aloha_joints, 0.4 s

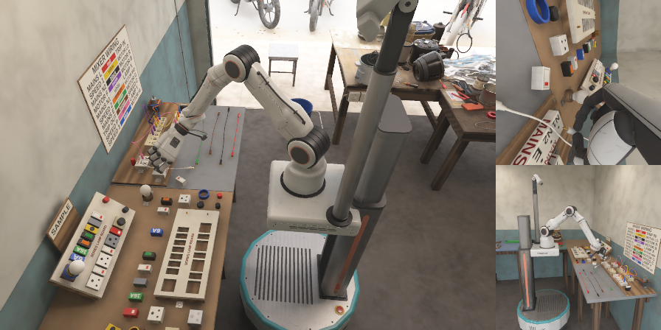R joints 31 46 100 -82 -67 -2, 703 -142 81, 74 1 -67, -2 100 0, 0, tips 24 52 155, 30 76 158, 10 64 89, -15 62 79, -31 60 72. Torso joints 584. Base. Camera 186 869 1132, 7 -70 -71, -100 -9 0
[0.536, 0.801, 1.741, -1.433, -1.162, -0.038, 0.00, 0.024, 0.052, 0.155, 0.030, 0.076, 0.158, 0.010, 0.064, 0.089, -0.015, 0.062, 0.079, -0.031, 0.060, 0.072, 0.584, 0.000, 0.000, 0.000]

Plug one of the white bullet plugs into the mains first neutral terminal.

[0.528, 0.835, 1.720, -1.412, -1.152, -0.065, 0.00, 0.028, 0.068, 0.147, 0.029, 0.061, 0.148, 0.010, 0.064, 0.089, -0.015, 0.062, 0.079, -0.031, 0.059, 0.072, 0.584, 0.000, 0.000, 0.000]
